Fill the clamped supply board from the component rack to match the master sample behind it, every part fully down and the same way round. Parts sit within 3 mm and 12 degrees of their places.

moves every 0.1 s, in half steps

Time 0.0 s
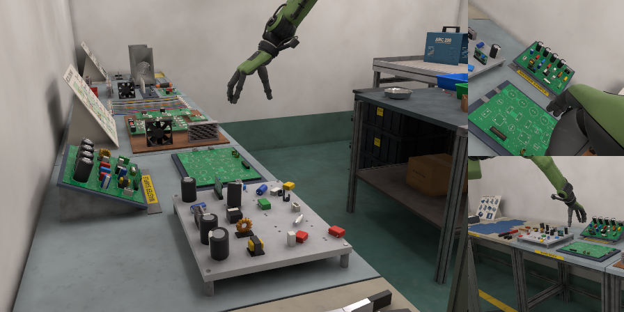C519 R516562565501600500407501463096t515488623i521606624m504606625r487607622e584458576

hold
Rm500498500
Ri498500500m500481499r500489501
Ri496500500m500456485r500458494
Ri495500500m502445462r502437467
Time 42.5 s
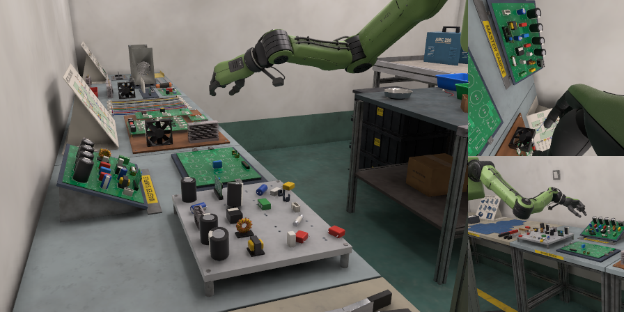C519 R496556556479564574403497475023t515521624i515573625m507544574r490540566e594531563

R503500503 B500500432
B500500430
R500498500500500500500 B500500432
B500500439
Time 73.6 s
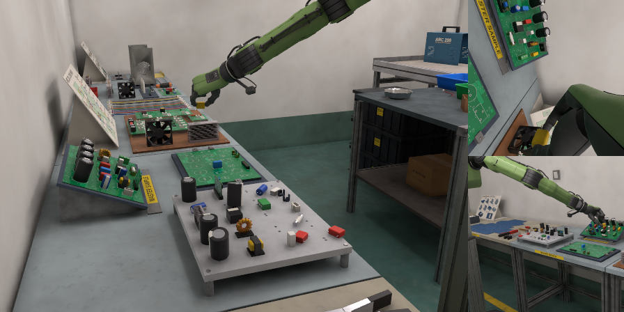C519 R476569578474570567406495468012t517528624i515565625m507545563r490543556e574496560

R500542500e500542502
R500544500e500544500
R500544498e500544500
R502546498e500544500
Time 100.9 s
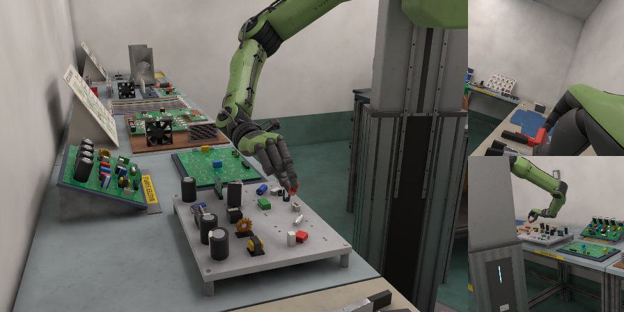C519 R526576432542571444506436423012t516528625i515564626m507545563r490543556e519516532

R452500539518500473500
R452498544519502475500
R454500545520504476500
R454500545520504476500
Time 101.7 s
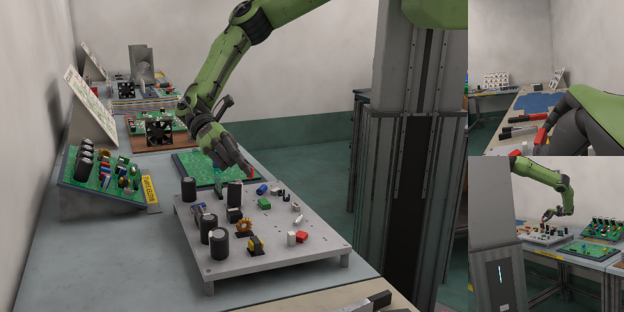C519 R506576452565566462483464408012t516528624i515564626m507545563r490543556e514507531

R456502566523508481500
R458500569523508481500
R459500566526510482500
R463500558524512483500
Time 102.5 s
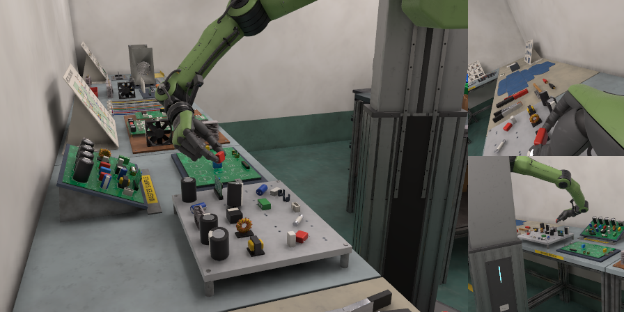C519 R491576475575558468460501408012t516528624i515564626m507545563r490543556e512502534

R488518514511516492500
R491518509507514495500
R496512505503510498500
hold
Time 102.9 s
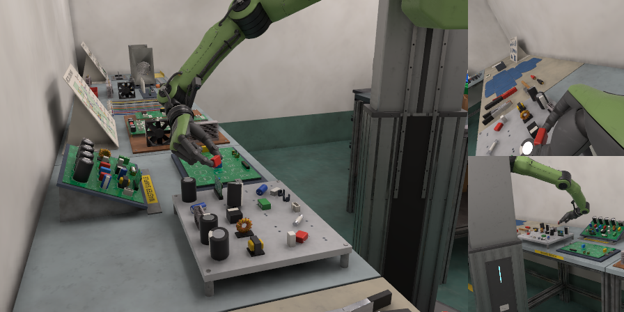C519 R489579477574557464452508413012t516528624i515564626m507545563r490543556e513503535

R500502500501500502500
hold
Rt500520494
B500500497
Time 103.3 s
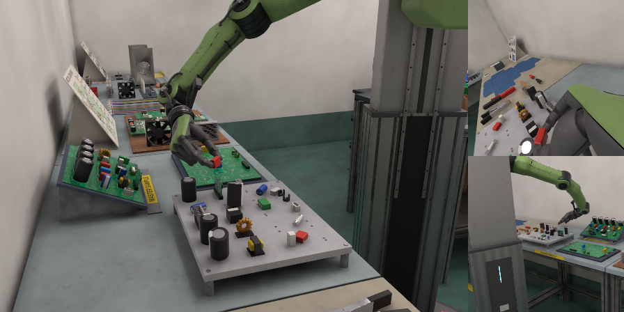C519 R489580477574557465452509413012t516528624i515564626m507545563r490543556e513503535

B500500489
B500500475
B500500460
R500500503 B500500447
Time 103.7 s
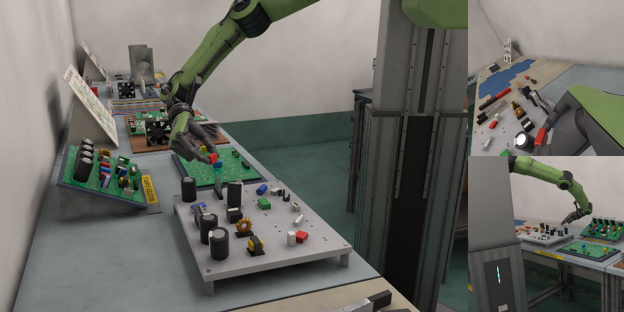C519 R486580486571558460446509416012t515528624i515564626m507545563r490543556e514503543

R498500504 B500500436
B500500429
R501500501 B500500424
B500500423
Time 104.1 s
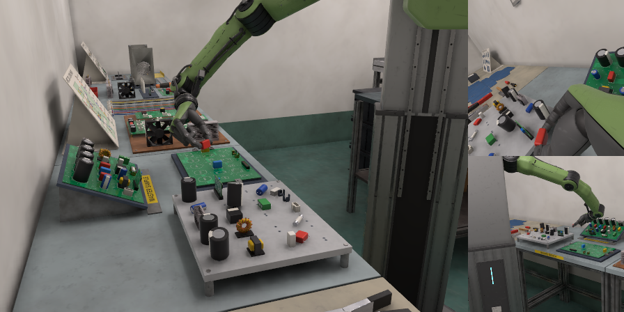C519 R481580516562558447431508429012t515528624i515564626m507545563r490543556e520503566

R502500501 B500500425
B500500430
Rt503520494 B500500438
R499498497 B500500448
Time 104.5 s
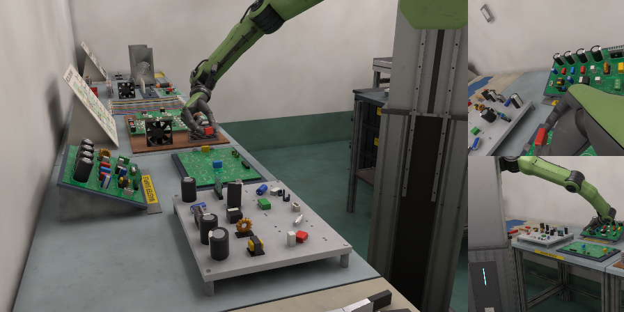C519 R482580548550557435417508444012t515528624i515564626m507545563r490543556e530503588

B500500462
R500500496 B500500476
R500500496
R500500496
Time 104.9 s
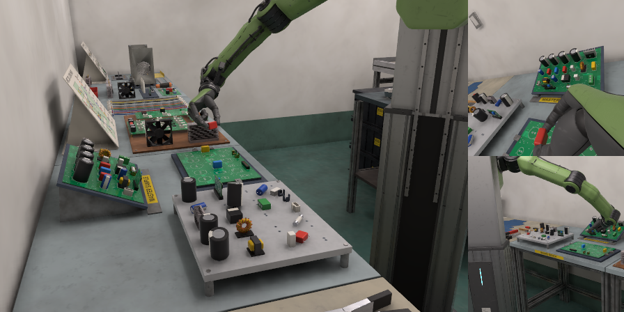C519 R484580559544557431413508451012t516528624i515564626m507545563r490543556e535503596

hold
hold
hold
R500502500
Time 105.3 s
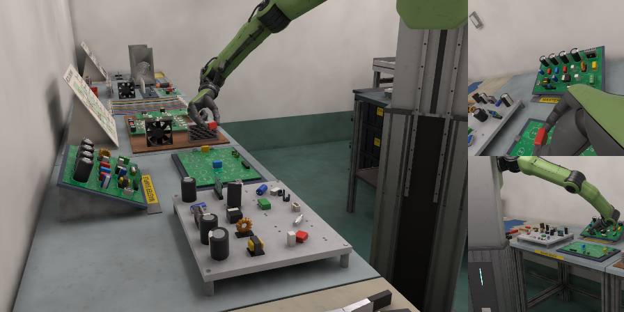C519 R484580559545557431413508451012t516528624i515564626m507545563r490543556e535503595

R503512499501502503500
R503524497504506506500
R505536498506510507500
R505544498507512509500
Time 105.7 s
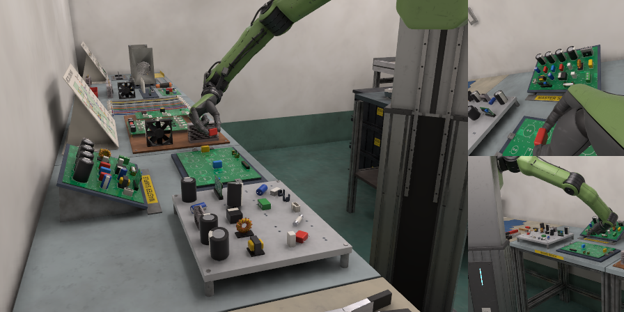C519 R485586558539561431411506455012t516528624i515564626m507545563r490543556e537505596

R506548496507512509500
R504548495509512510500
R505548498509512510500
R504548500509512510500
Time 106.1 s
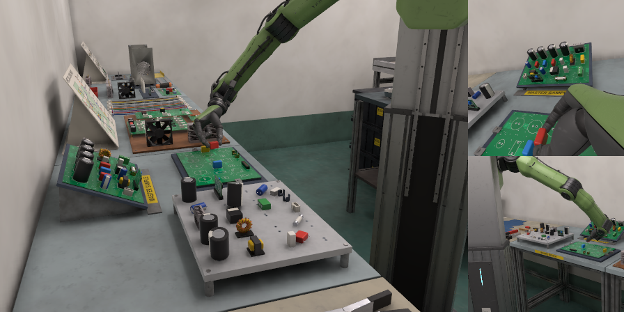C519 R485596558529567432407502463012t516528624i515564626m507545563r490543556e541511596

R504542500507512509500
R503536499508510508500
R502526496506506507500
R500518496503504503500
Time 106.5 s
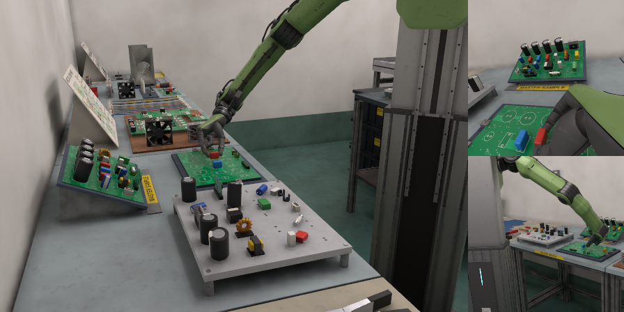C519 R486603557521571433405498469012t516528624i515564626m507545563r490543556e545516595

R499510497
R500504500502502501500
R500500500
R500500500500500500500
hold
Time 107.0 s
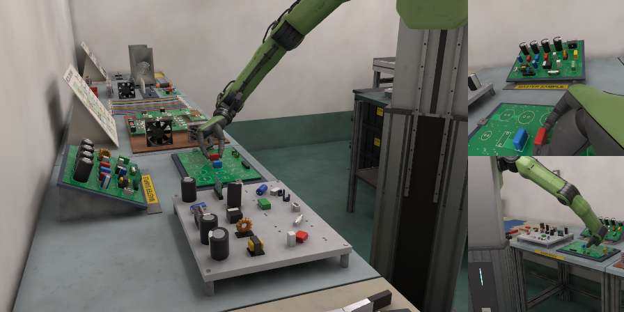C519 R485604557520572433405498470012t516528624i515564626m507545563r490543556e546517595

R501502498502500501500
hold
R500502500
R500502500
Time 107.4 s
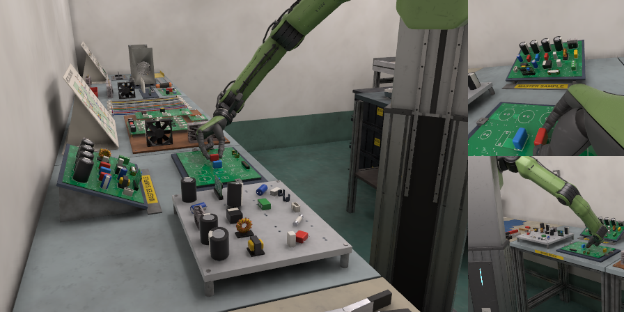C519 R485604557520573434405498470012t516528624i515564626m507545563r490543556e546517595

R501504498502500501500
hold
R501504498501500503500
R500504500
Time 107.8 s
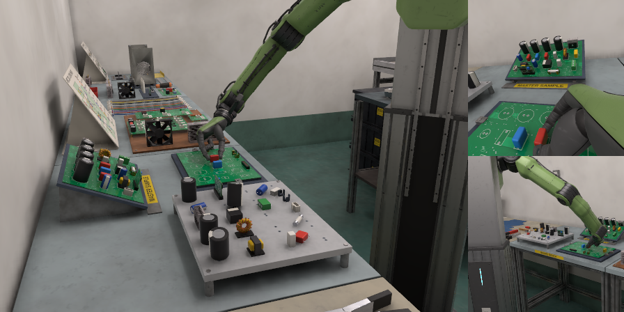C519 R485605557519573435405498470012t516528624i515564626m507545563r490543556e546518594

R500504500502500501500
R500504500504500502500t501520494i504478492
hold
hold
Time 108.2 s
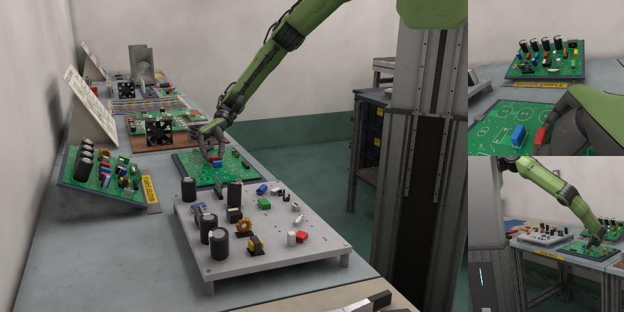C519 R485606557518575436405497470012t516528624i517564626m507545563r490543556e546518594

hold
hold
R501502498
hold
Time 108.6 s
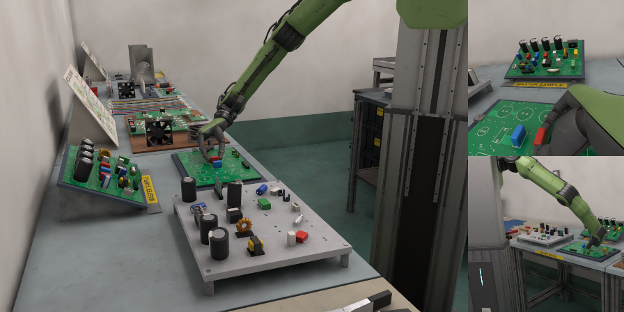C519 R485606557518575436405497470012t516528624i517564626m507545563r490543556e546518594

R500502500502500501500
R500504500
hold
hold
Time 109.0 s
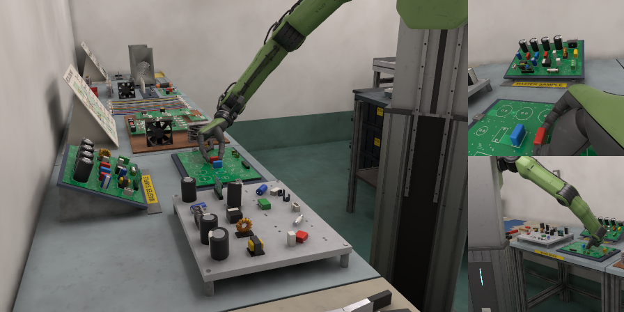C519 R485606557517575436405497470012t516528624i517564626m507545563r490543556e546518594

hold
Rt500510498i500489497
R503500499498500499500t500501500i500499500
Rt500498500i500501500
R500498500498500499500t500497500i501502500
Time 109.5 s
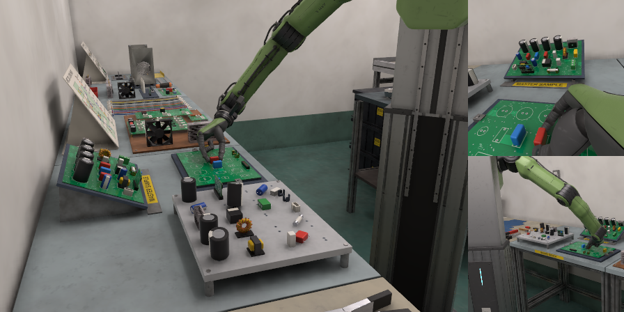C519 R485606557518574436405497470014t517527625i517566626m507545563r490543556e546518594

R500492500496500498500t500496500i501503500
R499484502493498497500t499493500i500508500m500499503r500499502
R497474501485498494500t499496500i499507500m500499507r500498506
R496466498482496492500i498504499m500498507r500497507
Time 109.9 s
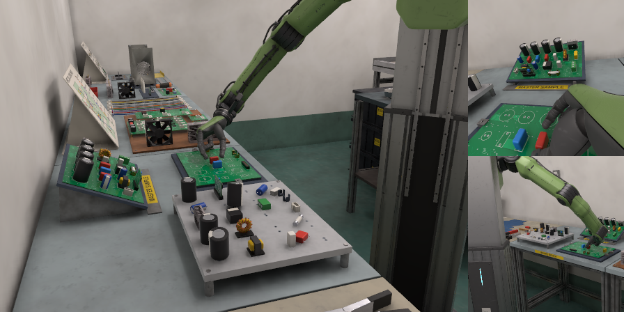C519 R485603557520570432405497470023t516521625i517573626m507544566r490542558e545518594

R499476497487498494500m499500506r500498506
Rm499500505r500499504
Rr500500503
hold
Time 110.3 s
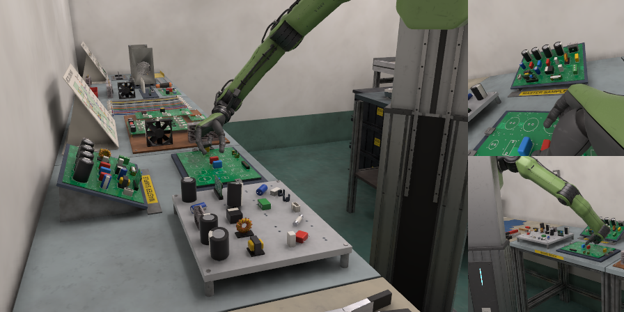C519 R485600557522566428405498469023t516520625i515573625m506543573r490540565e545517594

R500498500m500500501
R500490500e500492500
R500478500e500480500
R503472499e500474500
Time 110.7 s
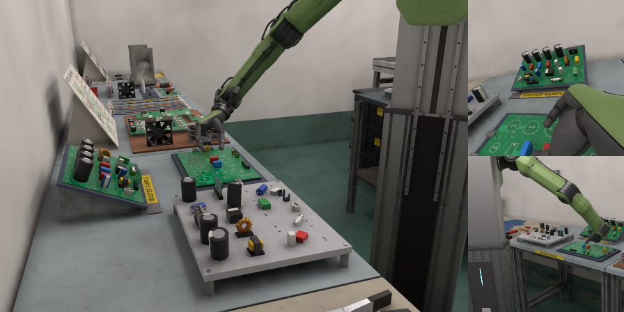C519 R485597557522566428405498469023t516520625i515574625m506543574r490540566e545515594

R503480499
hold
hold
hold
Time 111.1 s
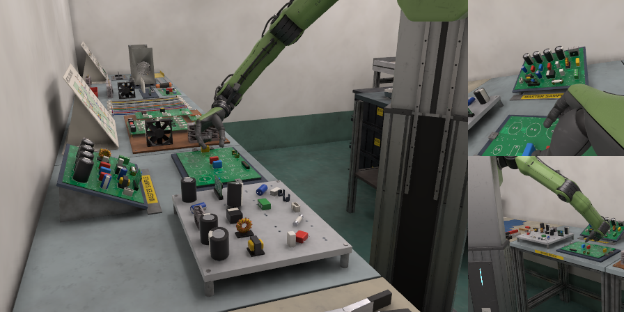C519 R485595557523566428405498469023t516520625i515574625m506543574r490540566e545513594

R500498500
hold
R500494500e501496498
R500482500e501482498
R503464499e500466500
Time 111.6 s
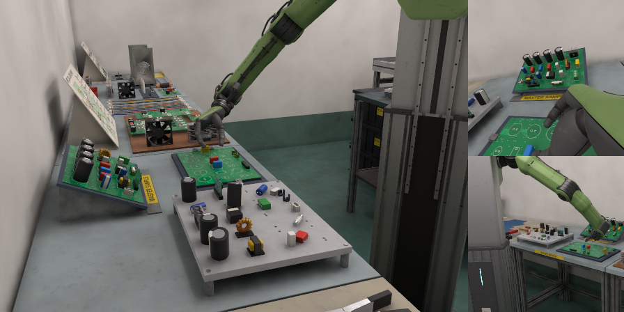C519 R485594557522566428405498469023t516520625i515574625m506543574r490540566e545511594

R503450499e499454502
R503444499e497448501
R503444499e497450501
R503452499e500454500
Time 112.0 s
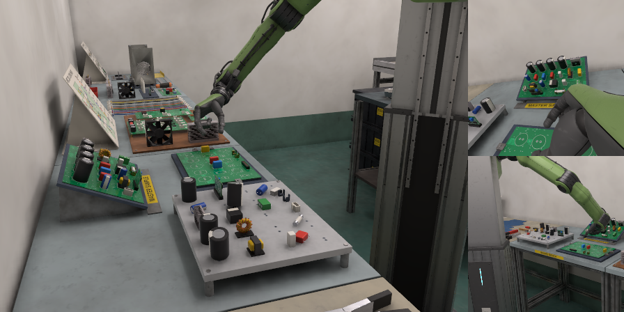C519 R485583557523565428405498468023t516520625i515574625m506543574r490540566e544501594

R503466499e503464499
R503482499
R500496500
hold
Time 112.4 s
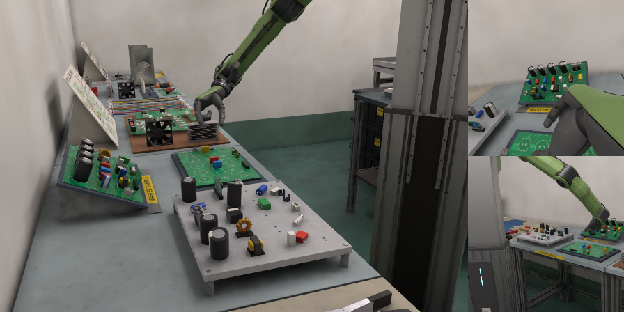C519 R485579557522566428405498469023t516520625i515574625m506543574r490540566e545496594

hold
hold
R493506501502504501500t499497500i499503500
R483514504507512499500
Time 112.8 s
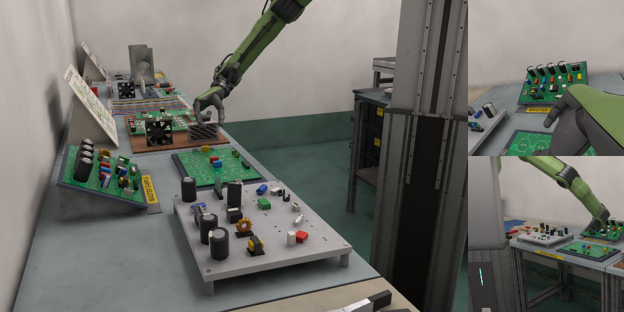C519 R484579557521566428405498470024t516520625i515574625m506543574r490540566e545497593

R472526510512522498500i500502500
R461534514514528497500
R455536518516532498500
R453532517516532498500
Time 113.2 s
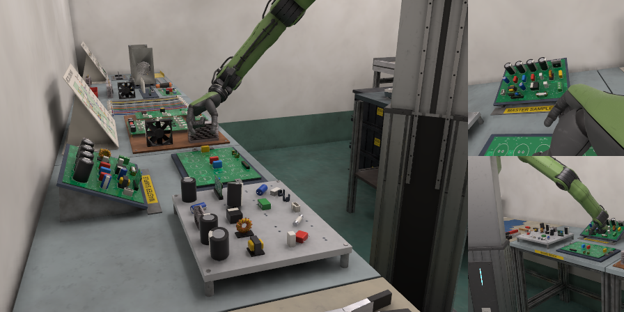C519 R477586559510572432401502488027t515518625i515576625m506543574r490540566e545499591

R454530515516532498500
R456530511513534499500
R457528514513534499500
R460526517513534499500
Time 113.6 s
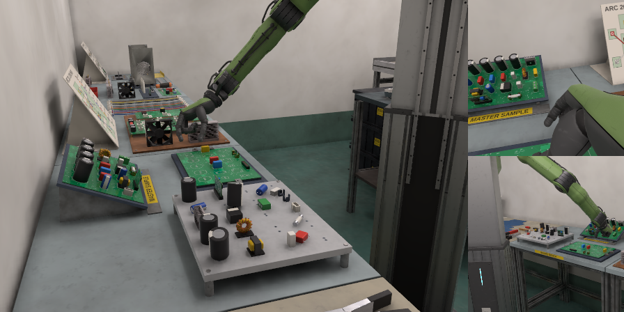C519 R467592563495579438401503512027t515518625i515576625m506543574r490540566e544503587

R461522516513534499500
R464522513512534498500
R465518511512534498500
R466516509512534498500
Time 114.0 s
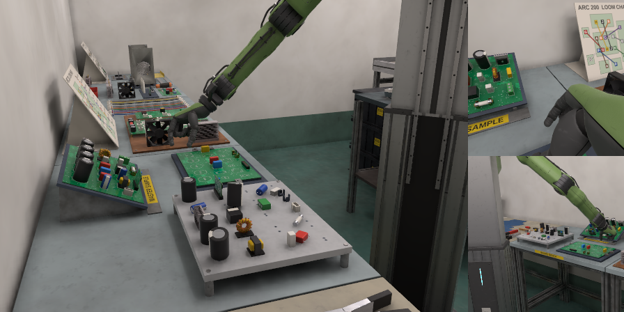C519 R459597566482584448407502536027t515518625i515576625m506543574r490540566e543506583

R469512506510536498500
R474512504509536495500
R479512504509534495500
R482512501509534495500
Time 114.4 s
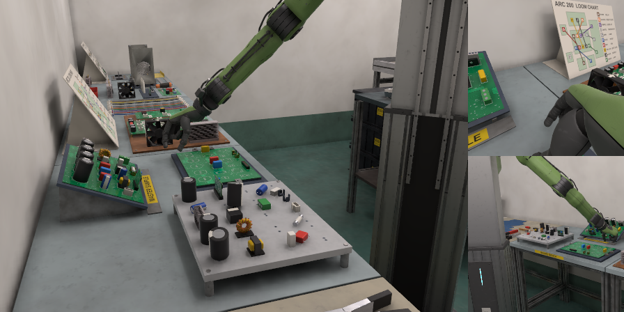C519 R453600568473587459419502558027t515518625i515576625m506543574r490540566e541509577

R486508496509534495500
R489506491509534495500
R493506486508534492500
R498506484508534492500
